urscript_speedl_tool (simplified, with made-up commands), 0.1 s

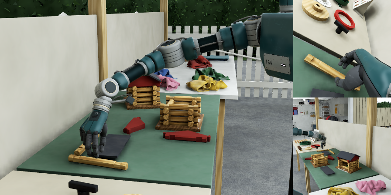R -170 472 1188, 0 100 0, -37 0 -93, 33, tips 15 23 124, 24 71 126, 6 71 125, -10 40 66, -21 39 59. Base. Camera 524, 0 23 97, 100 1 0

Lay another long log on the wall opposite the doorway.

speedl(in_tool([0.008, -0.006, 0.089, 0.01, -0.04, -0.09]), a=5)
rq_move(166)
set_thumb([0.000, 0.000, 0.000])
set_index([0.000, 0.000, 0.000])
set_middle([0.000, 0.000, 0.000])
set_ring([0.000, 0.000, 0.000])
set_little([0.000, 0.000, 0.000])
set_base([0.000, 0.000, 0.00])
